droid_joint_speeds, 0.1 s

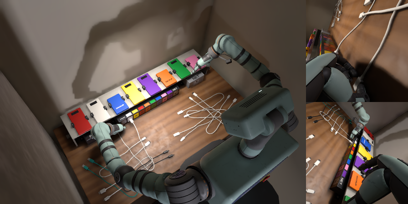R joints 41 54 -16 93 120 -102 -16, 497 -268 1046, 8 -2 -100, 25 97 0, 61, tips 13 -11 103, 13 89 104, 5 37 62. L joints 39 29 -21 51 101 -79 -83, 547 233 799, 31 -3 -95, 9 100 0, 10, tips 14 -23 90, 15 -55 91, 6 -36 63. Torso joints 318. Base. Camera -61 446 2074, 44 -32 -84, -56 -83 2

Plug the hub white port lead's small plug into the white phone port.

[0.01, 0.00, -0.01, 0.00, 0.00, 0.00, 0.01, 0.25, 0.000, 0.000, 0.000, 0.000, 0.000, 0.000, 0.000, 0.000, 0.000, 0.00, 0.00, 0.00, -0.01, 0.01, 0.00, -0.01, 0.97, 0.000, 0.000, 0.000, 0.000, 0.000, 0.000, 0.000, 0.000, 0.000, -0.001, 0.000, 0.000, 0.00]
